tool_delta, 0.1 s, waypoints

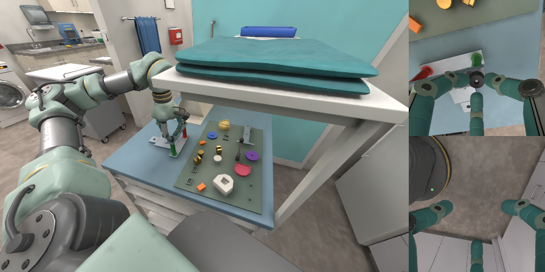R 482 420 -159, 0 100 0, 81 0 -59, 70, tips 0 -43 147, 38 22 147, -37 21 147. L -135 349 422, 0 100 0, -2 0 -100, 23, tips 0 19 146, 16 -10 146, -17 -10 146. Base. Head 34 40. Camera 476, 0 65 76, 100 0 0

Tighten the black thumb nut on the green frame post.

R500500500500500500499t500500500i499500499m500499500 L500499501500500431502t500501500i502500500m499500500 B500500500 E497501
